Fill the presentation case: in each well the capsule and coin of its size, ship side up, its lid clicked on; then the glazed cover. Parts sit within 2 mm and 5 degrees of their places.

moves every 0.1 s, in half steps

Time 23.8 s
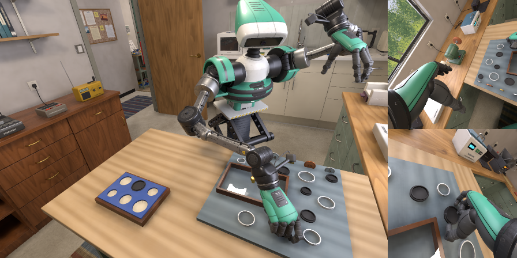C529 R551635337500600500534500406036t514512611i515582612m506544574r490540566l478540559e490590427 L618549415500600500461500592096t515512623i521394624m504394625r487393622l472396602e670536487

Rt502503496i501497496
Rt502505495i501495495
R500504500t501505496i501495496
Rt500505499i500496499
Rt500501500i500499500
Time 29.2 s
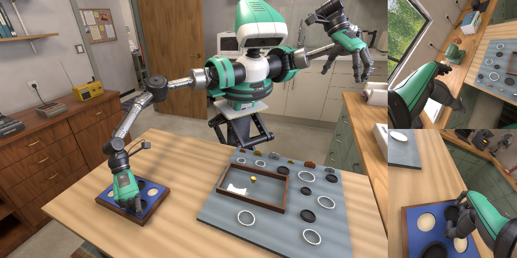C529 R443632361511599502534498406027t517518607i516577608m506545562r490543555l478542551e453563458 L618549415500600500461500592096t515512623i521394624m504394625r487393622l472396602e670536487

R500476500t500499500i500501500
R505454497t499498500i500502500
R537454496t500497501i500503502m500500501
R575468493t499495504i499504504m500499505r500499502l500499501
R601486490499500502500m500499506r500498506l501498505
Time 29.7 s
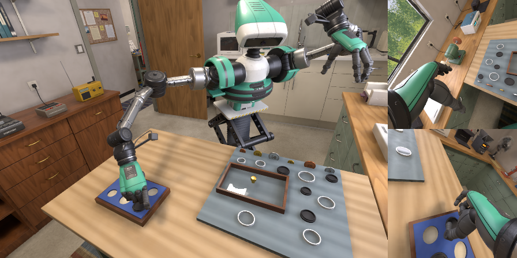C529 R453623360510599502534498406033t516514610i516581611m506544565r490543557l478541552e452559461 L618549415500600500461500592096t515512623i521394624m504394625r487393622l472396602e670536487

R610496489m500500506r500498504l500499504
R612500487499498502500t499499501m500500506r500498506l500499503
R612500487499498502500m500500505r500499505l501498503
R614502488499500502500m500499504l501499503
R614502488499500502500r500500502
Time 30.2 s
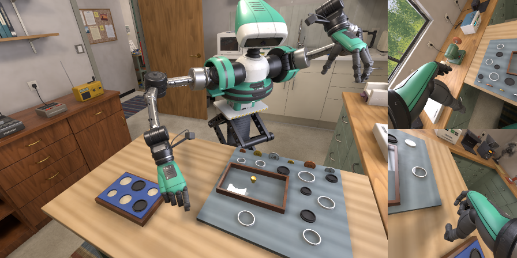C529 R483623356508600502534499406035t515512611i515582612m506543574r490540565l479538558e453559459 L618549415500600500461500592096t515512623i521394624m504394625r487393622l472396602e670536487

R615502486498500501500r500500501l500500501
R615502486498500501500r500500501l500500501
R614504488499500502500
R612504487499500504500e533552453
R612504487
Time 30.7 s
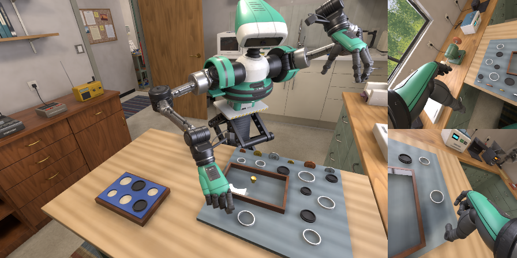C529 R513623352505600501534500406035t515512611i515582612m506543574r490540566l479539559e458572449 L618549415500600500461500592096t515512623i521394624m504394625r487393622l472396602e670536487

R614502488497500503500
R612506489
R612504487
R612506487499500504500
R614508488
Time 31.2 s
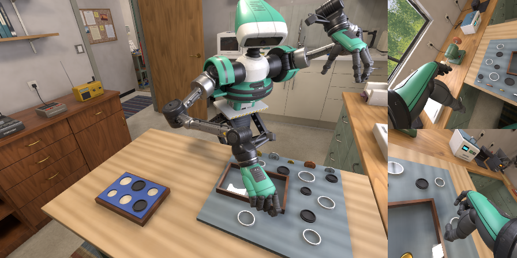C529 R543624349502600501534500406035t515512611i515582612m506543574r490540566l479539559e474584435 L618549415500600500461500592096t515512623i521394624m504394625r487393622l472396602e670536487

R612508487
R610508489497500503500
R603510489e580512463
R593512490
R569514493499500502500
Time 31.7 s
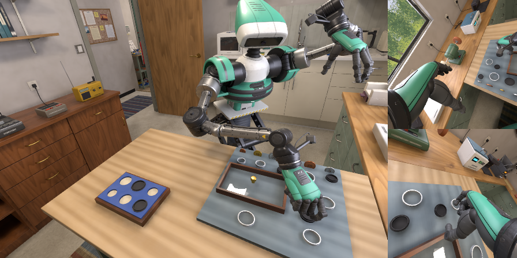C529 R570626346501600500534500406035t515512611i515582612m506543574r490540566l479539559e496590425 L618549415500600500461500592096t515512623i521394624m504394625r487393622l472396602e670536487

R547514497
R526510497
R511506499
hold
hold
hold
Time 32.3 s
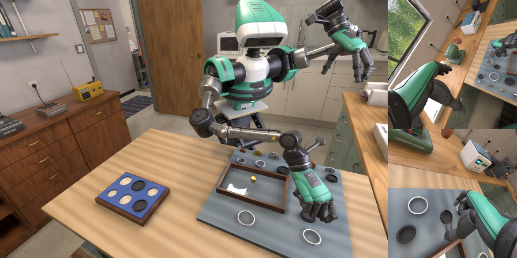C529 R575628345500600500534500406035t515512611i515582612m506543574r490540566l479539559e502591423 L618549415500600500461500592096t515512623i521394624m504394625r487393622l472396602e670536487

R500524500
R500542500
R501544502
R501532502
R499518502
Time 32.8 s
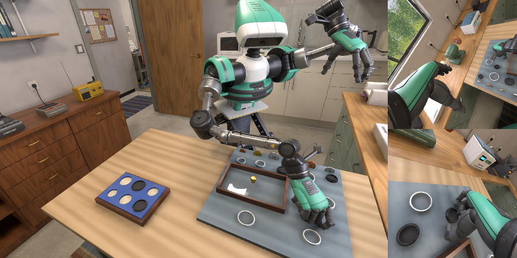C529 R575636345500600500534500406035t515512611i515582612m506543574r490540566l479539559e502594424 L618549415500600500461500592096t515512623i521394624m504394625r487393622l472396602e670536487

hold
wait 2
R498506499t501505496i501495496
hold
Ri501495497
R498502499t501504498i500497499
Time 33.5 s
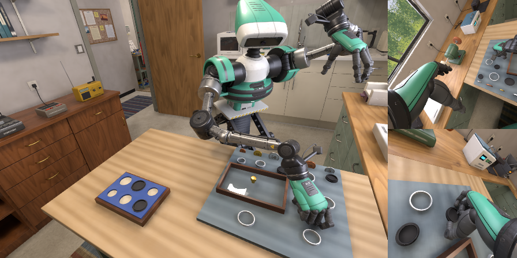C529 R575636345500600500534500406027t516517607i516577608m506543574r490540566l479539559e502594424 L618549415500600500461500592096t515512623i521394624m504394625r487393622l472396602e670536487

Rt501505500i500495500
Rt501504500i501495500
Rt500503500i500495500
Rt500499499i500499499
Rt500502499i501497499m500500498r500500498l500501499
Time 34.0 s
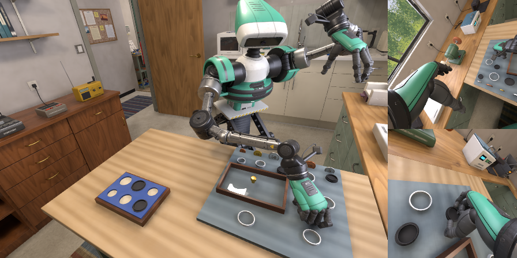C529 R575636345500600500534500406023t516520606i517572608m506543574r490540566l478539559e502594424 L618549415500600500461500592096t515512623i521394624m504394625r487393622l472396602e670536487

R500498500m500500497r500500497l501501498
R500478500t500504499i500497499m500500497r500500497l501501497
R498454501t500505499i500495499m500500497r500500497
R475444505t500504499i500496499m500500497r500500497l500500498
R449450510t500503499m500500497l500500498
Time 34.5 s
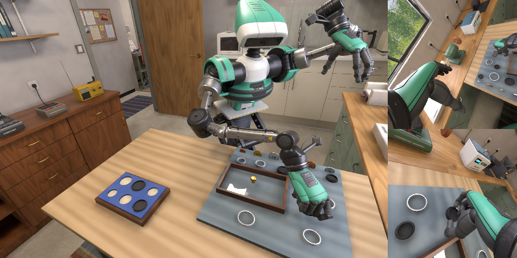C529 R573628346500600500534500406022t516521607i517572608m506543569r490540562l479540556e500592424 L618549415500600500461500592096t515512623i521394624m504394625r487393622l472396602e670536487

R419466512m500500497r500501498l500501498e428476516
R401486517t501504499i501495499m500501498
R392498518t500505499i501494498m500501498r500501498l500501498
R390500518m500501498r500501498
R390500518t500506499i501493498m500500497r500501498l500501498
